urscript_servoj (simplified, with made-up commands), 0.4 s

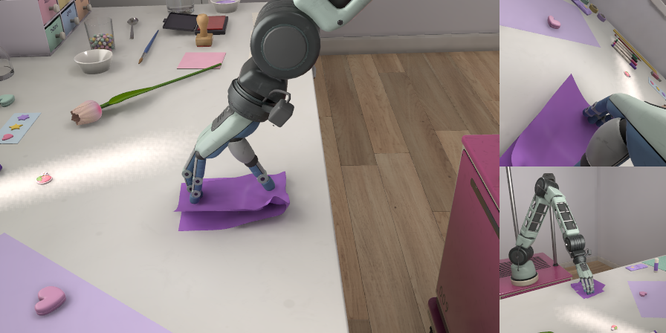R joints -56 24 -42 120 27 16 -4, 799 125 760, -16 1 -99, 99 0 -16, 81, tips 13 -11 103, 17 89 104, 4 86 105, -10 90 102, -24 88 86. Camera 732 734 1182, 6 -84 -54, -100 -4 -4
servoj([-0.9744, 0.4246, -0.7313, 2.0887, 0.4663, 0.2828, -0.0618])
rq_move(0)
set_thumb([0.013, -0.011, 0.103])
set_index([0.017, 0.089, 0.104])
set_middle([0.004, 0.086, 0.105])
set_ring([-0.010, 0.090, 0.102])
set_little([-0.024, 0.088, 0.086])

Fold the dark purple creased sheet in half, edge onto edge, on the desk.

servoj([-0.9246, 0.4499, -0.6976, 2.0480, 0.4796, 0.3103, -0.0810])
set_thumb([0.013, -0.010, 0.103])
set_index([0.018, 0.089, 0.104])
set_middle([0.003, 0.096, 0.104])
set_ring([-0.011, 0.089, 0.102])
set_little([-0.023, 0.087, 0.086])
